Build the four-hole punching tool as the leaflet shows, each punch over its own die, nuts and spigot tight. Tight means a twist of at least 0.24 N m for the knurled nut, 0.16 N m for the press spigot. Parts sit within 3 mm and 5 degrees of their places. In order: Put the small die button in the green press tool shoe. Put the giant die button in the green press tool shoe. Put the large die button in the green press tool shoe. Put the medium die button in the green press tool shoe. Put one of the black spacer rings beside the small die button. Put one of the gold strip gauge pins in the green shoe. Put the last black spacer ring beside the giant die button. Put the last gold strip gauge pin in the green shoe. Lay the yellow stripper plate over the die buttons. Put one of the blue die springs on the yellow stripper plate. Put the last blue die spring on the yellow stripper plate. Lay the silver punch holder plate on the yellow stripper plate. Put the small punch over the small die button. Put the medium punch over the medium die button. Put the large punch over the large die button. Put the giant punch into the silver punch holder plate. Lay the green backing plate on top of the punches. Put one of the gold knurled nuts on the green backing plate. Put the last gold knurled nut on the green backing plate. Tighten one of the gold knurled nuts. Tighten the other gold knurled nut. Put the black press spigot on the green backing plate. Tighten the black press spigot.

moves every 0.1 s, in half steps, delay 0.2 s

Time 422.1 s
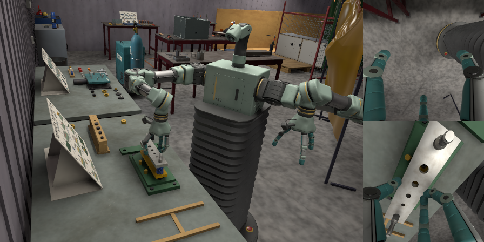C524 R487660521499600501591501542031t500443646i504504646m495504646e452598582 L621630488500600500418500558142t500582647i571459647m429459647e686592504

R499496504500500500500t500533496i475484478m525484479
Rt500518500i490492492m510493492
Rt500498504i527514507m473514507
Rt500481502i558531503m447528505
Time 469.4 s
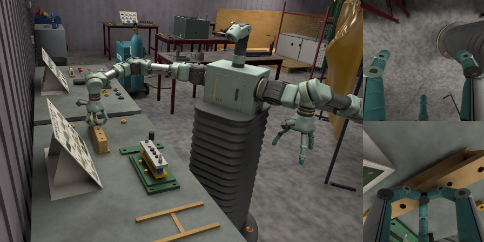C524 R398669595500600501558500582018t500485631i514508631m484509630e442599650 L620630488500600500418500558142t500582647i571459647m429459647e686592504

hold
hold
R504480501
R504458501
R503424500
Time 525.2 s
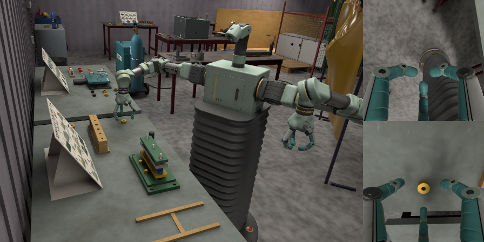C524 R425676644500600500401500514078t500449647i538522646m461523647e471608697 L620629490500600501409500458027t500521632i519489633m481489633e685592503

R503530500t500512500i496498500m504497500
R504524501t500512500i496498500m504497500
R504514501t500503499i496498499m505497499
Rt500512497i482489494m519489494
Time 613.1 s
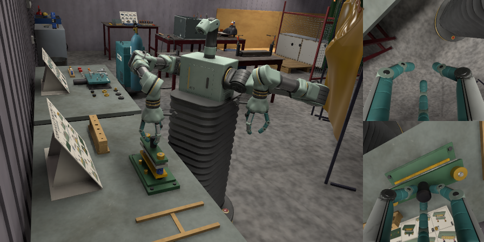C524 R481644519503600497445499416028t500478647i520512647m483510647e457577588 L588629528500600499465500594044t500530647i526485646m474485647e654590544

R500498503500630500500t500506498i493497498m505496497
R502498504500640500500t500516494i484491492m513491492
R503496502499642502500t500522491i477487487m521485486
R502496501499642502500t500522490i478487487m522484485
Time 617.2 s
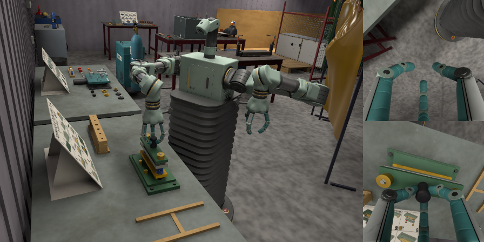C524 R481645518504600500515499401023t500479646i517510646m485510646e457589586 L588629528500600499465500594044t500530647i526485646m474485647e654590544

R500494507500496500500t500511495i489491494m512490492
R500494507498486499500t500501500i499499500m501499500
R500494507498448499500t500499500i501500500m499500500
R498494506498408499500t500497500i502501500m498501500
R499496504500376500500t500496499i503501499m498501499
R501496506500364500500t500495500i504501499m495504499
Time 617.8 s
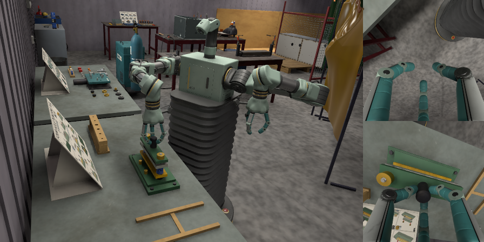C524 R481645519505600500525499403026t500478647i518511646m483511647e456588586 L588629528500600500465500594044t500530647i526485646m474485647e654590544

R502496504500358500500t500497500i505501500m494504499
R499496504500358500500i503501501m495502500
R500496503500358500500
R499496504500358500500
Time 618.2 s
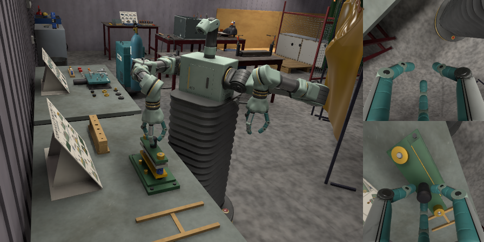C524 R481645519503600504592499460037t500473646i523513646m478514646e461585585 L588629528500600499465500594044t500530647i525485646m474485647e654590544

R501496506500358500500
R501496506500358500500
R501498506500358500500
R502500504500358500500
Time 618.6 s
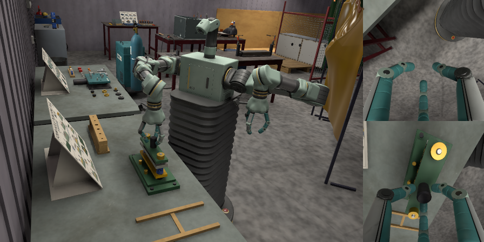C524 R481644519499600505589499545039t500473646i524513647m476514646e463582585 L588629528500600499465500594044t500530647i526485646m474485647e654590544

R501498506498356499500
R499496504498358499500
R498496506498358499500
R499496504500358500500
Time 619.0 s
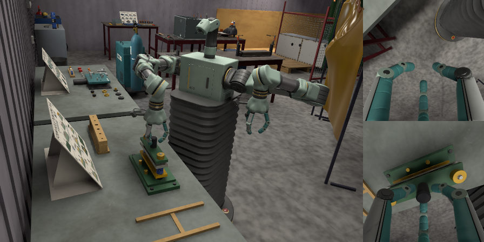C524 R481644519496600502523499597039t500473646i524513647m476514646e461580586 L588629528500600499465500594044t500530647i525485646m474485647e654590544

R499496504500358500500
R499496504500358500500
R499498504500358500500
R499498504500358500500
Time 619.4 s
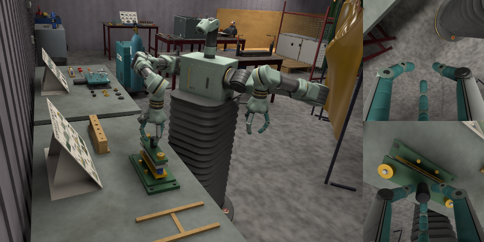C524 R481644519496600498440499580039t500473646i524513647m476514646e459578587 L588629528500600499465500594044t500530647i526485646m474485647e654590544

R499498504500358500500
R498498503498358499500
R498498503500358500500
R498498503500358500500
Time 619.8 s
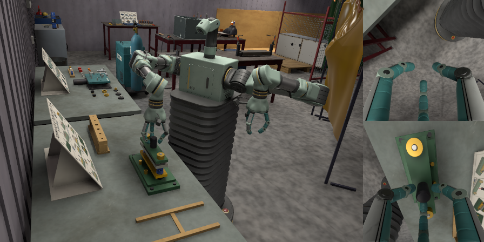C524 R481644519498600496400498505039t500473646i524513647m476514646e457577588 L588629528500600499465500594044t500530647i526485646m474485647e654590544

R499496502500358500500
R500496503500366500500
R500496503500406500500
R501498506500452500500
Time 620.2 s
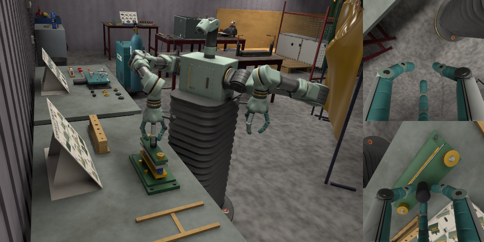C524 R481644519502600496432499427039t500473646i524513647m476514646e457577588 L588629528500600499465500594044t500530647i526485646m474485647e654590544

hold
R499498504
hold
Rt500504500i496498500m503498500
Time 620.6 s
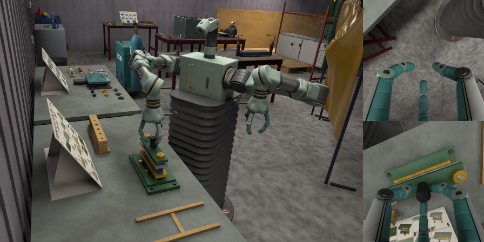C524 R481644519503600497458499409039t500473646i524513647m476514646e457577588 L588629528500600499465500594044t500530647i525485646m474485647e654590544

R499498504500504500500
R499498504500506500500t500505500i496498500m503498500
R499498504500508500500t500505500i495498500m504498500
R499498504500508500500i496498500m503498500
R500498503500508500500t500499500i499500500m504498500
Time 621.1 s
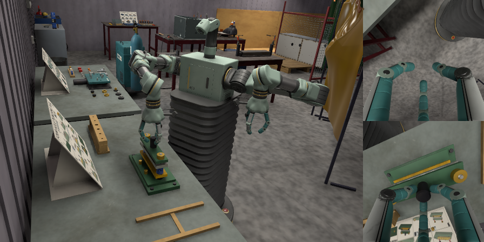C524 R481644519503600497456499410031t500477646i520511647m479512646e457577588 L588629528500600499465500594044t500530647i526485646m474485647e654590544

R500498503500514500500m504498500
R500498503500546500500i500500499m504498500e500512500
R500498503498582499500t500506498i494496497m504498498
R501498506498614499500t500513495i486491493m511493493
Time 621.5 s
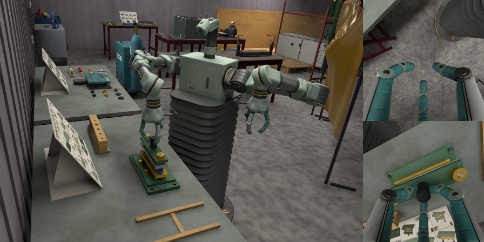C524 R481644519503600497449499414028t500477647i519511647m482510647e457577588 L588629528500600499465500594044t500530647i526485646m474485647e654590544

R501498506500632500500t500519492i479488489m517488489
R501496506500640500500t500517493i481489490m517487490
R502496504500642500500t500518491i479489488m518486488
R500496503499642502500t500520490i478487486m520484486
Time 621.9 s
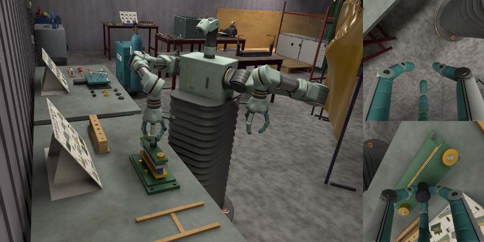C524 R481645519501600495406499466024t500479646i516509646m484511646e457578588 L588629528500600499465500594044t500530647i526485646m474485647e654590544

R500496503499642502500
R500496503500642500500t500519491
R499496502500642500500
R499494502500642500500
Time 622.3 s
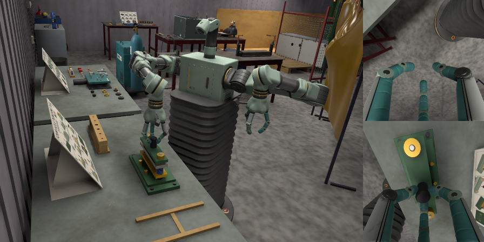C524 R481645519496600497413498550023t500479646i516510646m484511646e459578587 L588629528500600499465500594044t500530647i526485646m474485647e654590544

R499494502499642502500
R498494503499642502500
R498494503499644502500
R498494503500644500500m520483486
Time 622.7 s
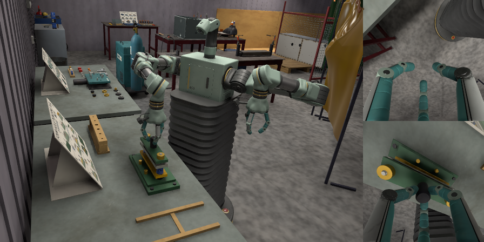C524 R481645519495600501483498598023t500479646i516510646m484511646e461579586 L588629528500600499465500594044t500530647i525485646m474485647e654590544

R498494503500642500500e512520491
R496494502500642500500
R495494504499642502500
R495494504499644502500
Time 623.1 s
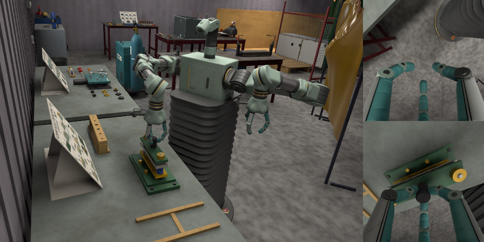C524 R481645519498600504565498576023t500479646i516510646m484511646e462582585 L589629528500600500465500594044t500530647i526485646m474485647e654590544

R496494505500644500500
R495494504500642500500
R494494505500642500500
R495494506500642500500
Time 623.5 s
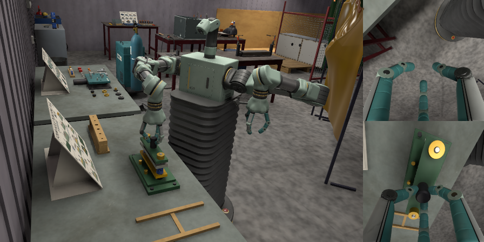C524 R481645519501600505600499499023t500479646i516510646m484511646e461584585 L589629528500600500465500594044t500530647i526485646m474485647e654590544

R495494506500644500500i478487486m519482486
R496496505500644500500
R496496505500634500500e490520503
R495496506500594500500
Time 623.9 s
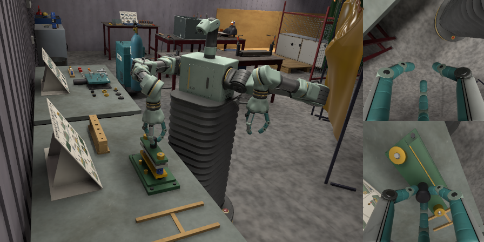C524 R481645519504600502563499423023t500479646i516510646m484511646e458586586 L588629528500600500465500594044t500530647i526485646m474485647e654590544

R497496508500548500500
hold
hold
hold
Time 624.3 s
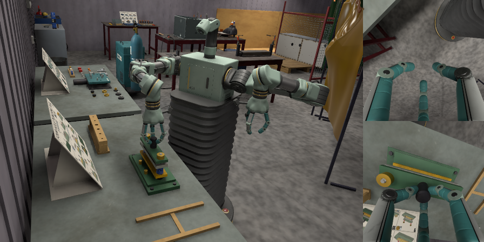C524 R481645519505600500516499401023t500479646i516510646m484510646e456588587 L588629528500600499465500594044t500530647i526485646m474485647e654590544

R499496504500500500500
hold
hold
hold
R499498504500500500500
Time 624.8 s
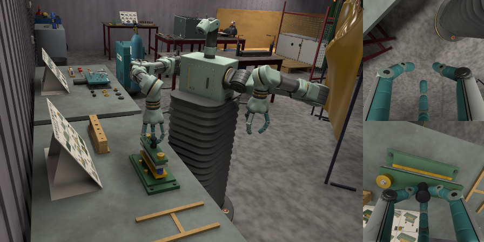C524 R481645519505600500515499401023t500479646i516510646m484510646e457588586 L588629528500600499465500594044t500530647i525485646m474485647e654590544

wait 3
R499496504i479488488m520484487
R498494506500496500500t500509496i490494495m509491495
R497492508498486499500t500499500i500500501m500500501
R497492508498448499500t500498500i501501500m499501500
R498494506500406500500t500497500i502501500m498501500
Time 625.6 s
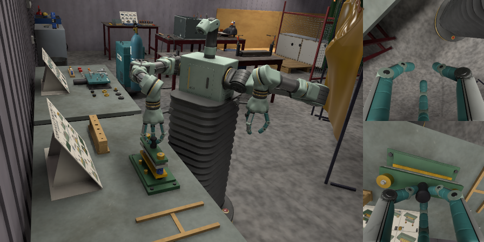C524 R481645519505600500516499401023t500479646i516510646m483510646e457588586 L588629528500600499465500594044t500530647i526485646m474485647e654590544

R499496504500376500500t500497500i503500499m497501499
R500496503500364500500t500496500i505500499m496502500
R500498503500358500500i506501499m496502500
R500498503500356500500i504501500
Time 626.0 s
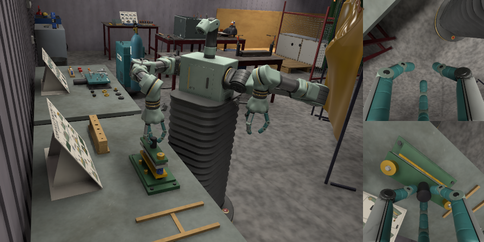C524 R481644519504600502567499426031t500475647i519513646m480512646e459585586 L588629528500600499465500594044t500530647i526485646m474485647e654590544

R500498503500356500500t500499500m498501500
R500496503500358500500
R502496504500358500500
R501496506500358500500
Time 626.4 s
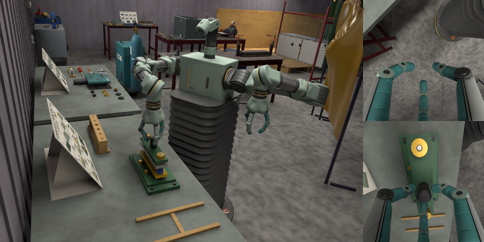C524 R481644519501600505600499504038t500473646i524514646m477514646e462583585 L588629528500600499465500594044t500530647i526485646m474485647e654590544

R502498507500358500500
R501498506498358499500
R499496504498358499500
R498496506500358500500
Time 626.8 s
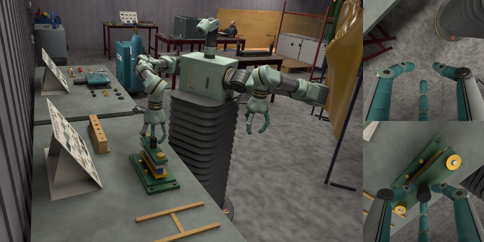C524 R481644519497600504561499579039t500473646i524514646m477514646e463580585 L588629528500600499465500594044t500530647i526485646m474485647e654590544

R501498506500358500500
R501498506500358500500
R501498506500358500500
R499496504500358500500
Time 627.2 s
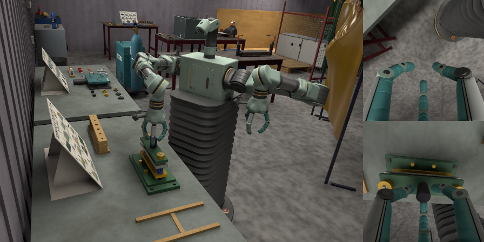C524 R481644519495600501489499599039t500473646i524514646m477514646e461579586 L588629528500600499465500594044t500530647i526485646m474485647e654590544

R498496503500358500500
R498498503500358500500
R498498506500358500500
R499498504498358499500
